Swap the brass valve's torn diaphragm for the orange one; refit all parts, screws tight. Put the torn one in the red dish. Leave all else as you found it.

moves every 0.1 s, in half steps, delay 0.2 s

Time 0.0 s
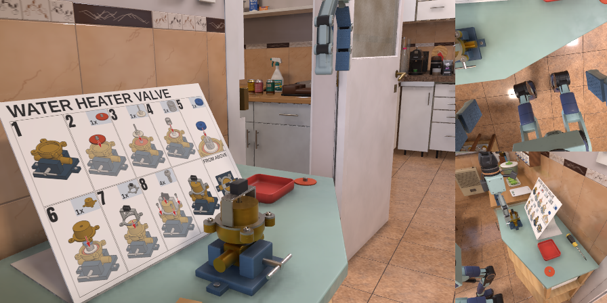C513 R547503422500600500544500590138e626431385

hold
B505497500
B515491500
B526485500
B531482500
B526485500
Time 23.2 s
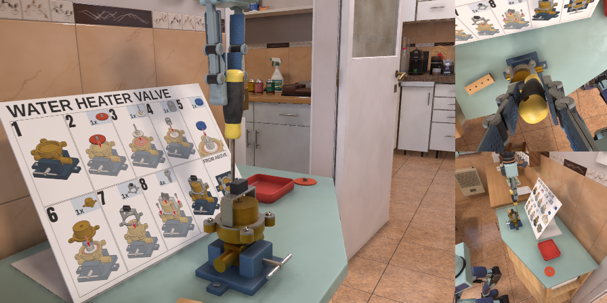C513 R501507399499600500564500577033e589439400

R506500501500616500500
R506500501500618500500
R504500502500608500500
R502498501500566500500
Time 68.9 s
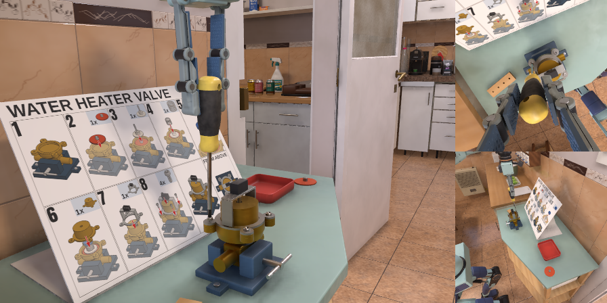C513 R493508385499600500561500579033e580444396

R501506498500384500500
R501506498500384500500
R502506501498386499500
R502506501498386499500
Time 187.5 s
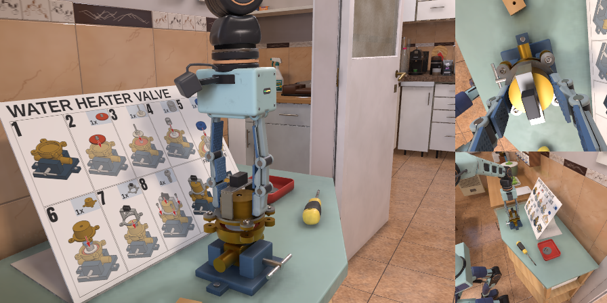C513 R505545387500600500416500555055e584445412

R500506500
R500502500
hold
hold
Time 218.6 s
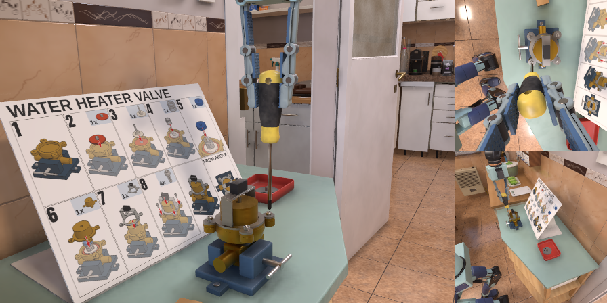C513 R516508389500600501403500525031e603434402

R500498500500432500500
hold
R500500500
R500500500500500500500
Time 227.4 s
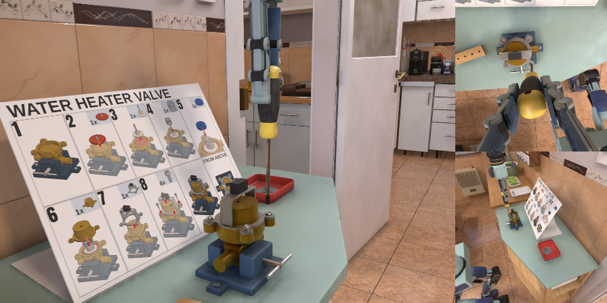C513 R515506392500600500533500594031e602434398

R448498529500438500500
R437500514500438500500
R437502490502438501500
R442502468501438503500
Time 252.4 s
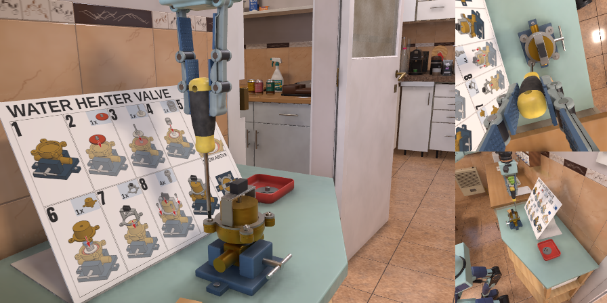C513 R494509386500600500576500435031e581443391

R500494500500408500500
R497498501500388500500
R498500499500384500500
R498500499500384500500
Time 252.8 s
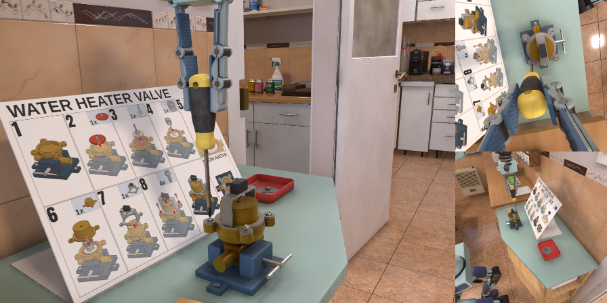C513 R494508386500600500591500458031e581443393

R498500499498382499500
R498500499498384499500
R501500498500386500500
R502500496500384500500
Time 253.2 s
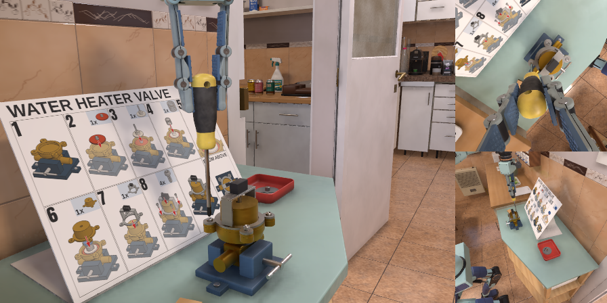C513 R493508385500600500589500545031e580444396

R501500498500382500500
R500500500500384500500e495506522
R501500498500382500500
R503500499500382500500
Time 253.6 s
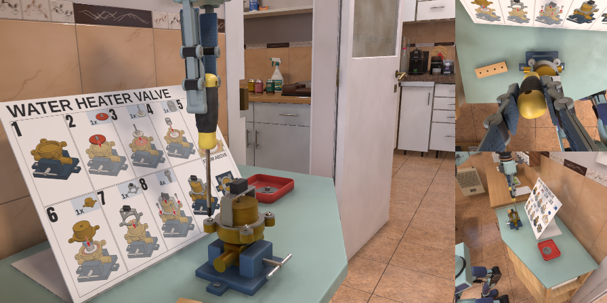C513 R493508385500600500522500598031e580445399

R503500499498382499500
R503500499498384499500
R502500501500384500500
R502500501502382501500
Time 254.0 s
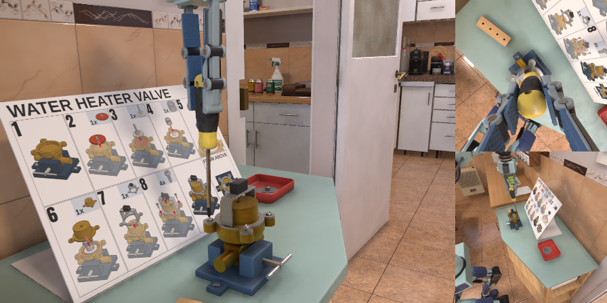C513 R494508384500600500436500577031e579446404

R502500501500384500500e493510525
R502500501498384499500
R501500503498390499500
R500500500500432500500
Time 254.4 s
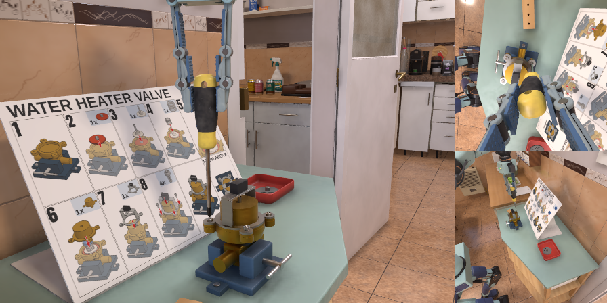C513 R494508385500600500400500499031e578447408

hold
R500498500500498500500
hold
R500500500500494500500
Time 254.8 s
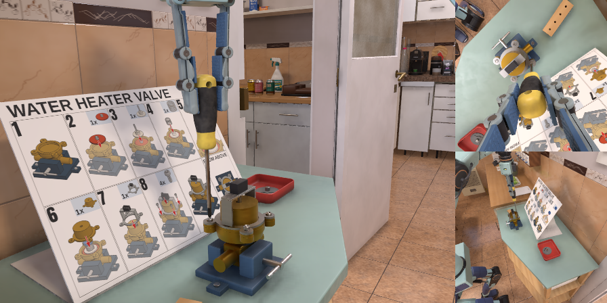C513 R494508385500600500414500449031e577449411

R500502500500462500500
R502504501500434500500
R501510503
R500512500499504502500
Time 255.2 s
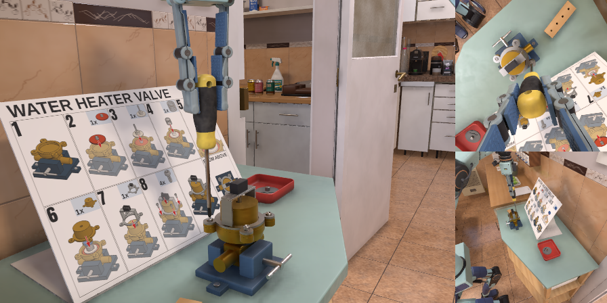C513 R494508385500600500421500439031e577449411

R501510498500556500500
R499508497500596500500
R497508497501612498500
R496508498501618498500
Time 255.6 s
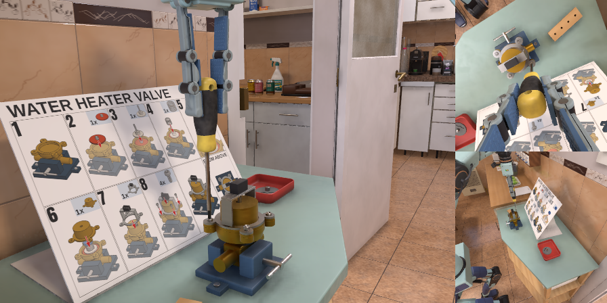C513 R494509385499600500421499439031e578449412

R496508498500618500500e503494484
R498508499500616500500
R497508501500616500500
R496508500500618500500
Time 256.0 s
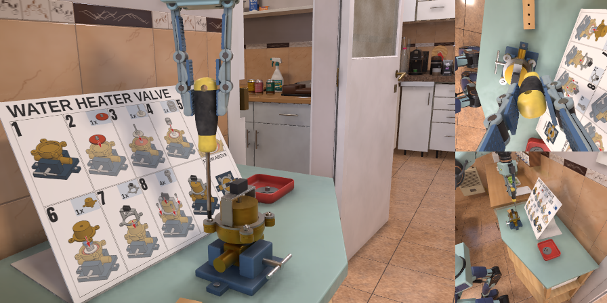C513 R494509385500600500402500521031e578447407

R496508500500620500500
R497508501502620501500
R497508501502618501500
R497508501500618500500
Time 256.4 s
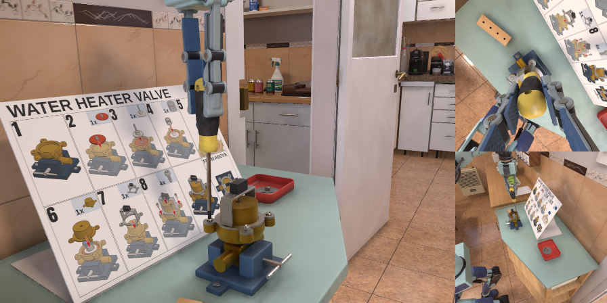C513 R494509385500600499453501588031e579446403

R497508501500616500500
R499508502500618500500
R499506502500618500500
R499506502501618498500
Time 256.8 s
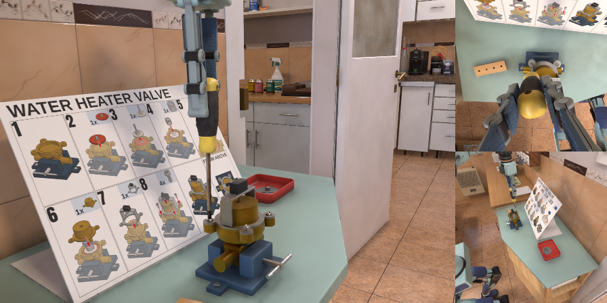C513 R493509385500600499539501592031e580445399

R500506500501618498500
R502506501502614501500e504496491
R502506501502588501500
R499506502500556500500
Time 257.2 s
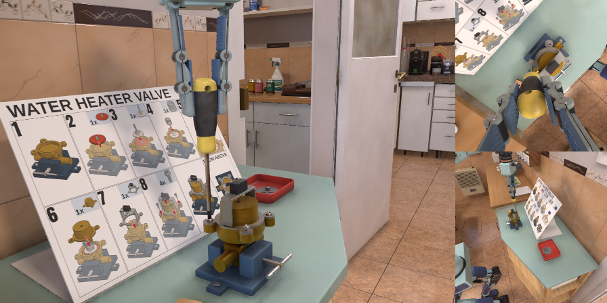C513 R493509385500600499596500529031e580444395

R499506502500532500500
hold
hold
hold
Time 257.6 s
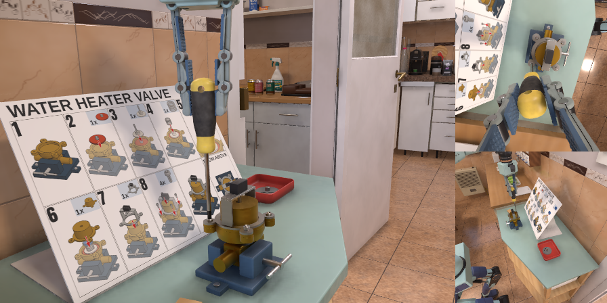C513 R494509385499600500599500485031e581443394

R498492499501496498500
R497478501501478498500
R499474508500440500500
R497486516499406502500
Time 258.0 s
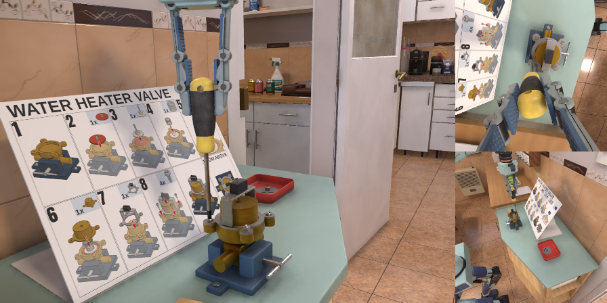C513 R493508385500600500599500488031e581444394

R495496522500390500500
R498498525501388498500
R505498528500386500500
R510500533500384500500
